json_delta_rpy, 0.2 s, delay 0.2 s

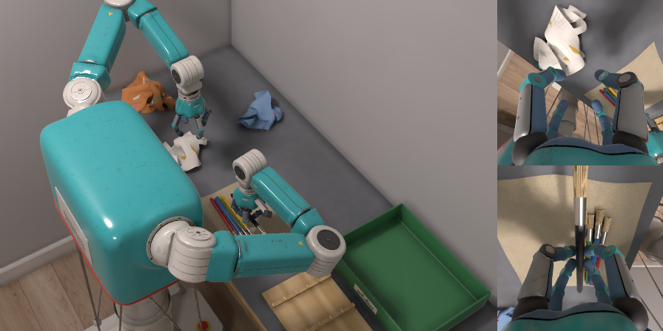R 325 -87 64, 0 1 -100, -70 71 1, 16, tips 0 -15 121, 15 0 122, 0 15 122, -15 0 122. L 316 197 172, 1 -1 -100, 100 -1 1, 59, tips 0 37 123, 36 0 123, 0 -36 123, -36 0 123. Base. Camera -270 -937 1484, 37 53 -76, 83 -55 2

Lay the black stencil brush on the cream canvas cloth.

{"right": {"position": {"x": -3.5, "y": 10.1, "z": -12.4}, "grip": 0.00, "thumb": {"thumb_x": 0.0, "thumb_y": -0.4, "thumb_z": 1.3}, "index": {"index_x": -3.4, "index_y": 1.0, "index_z": -2.4}, "middle": {"middle_x": 1.0, "middle_y": -1.2, "middle_z": -0.5}, "ring": {"ring_x": 1.2, "ring_y": 1.0, "ring_z": -0.8}}, "left": {"grip": 0.48}}
